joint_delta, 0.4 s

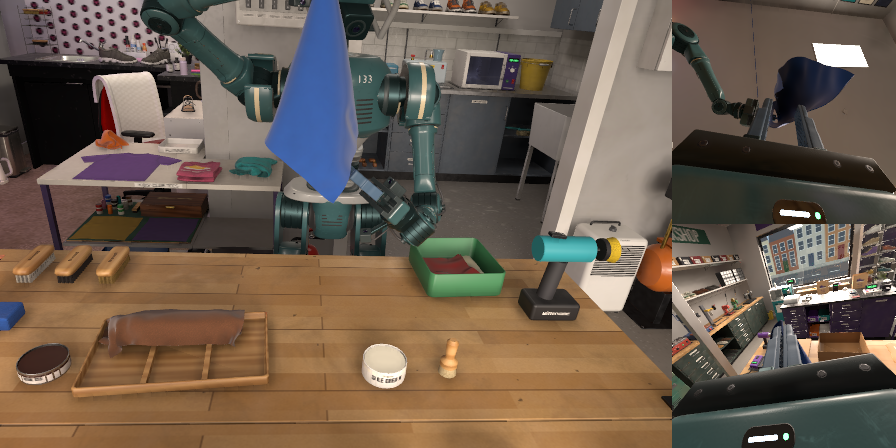R joints 136 37 -97 105 53 -51 -106, 543 -65 643, 94 33 -3, 33 -94 0, 2. L joints 24 5 -18 86 140 -52 -100, 520 12 320, 24 -73 64, 95 31 0, 32. Torso joints 497. Base. Camera 1352 -60 604, -90 5 -43, 3 100 6

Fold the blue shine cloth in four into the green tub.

R500500500500500501500501 B500500500
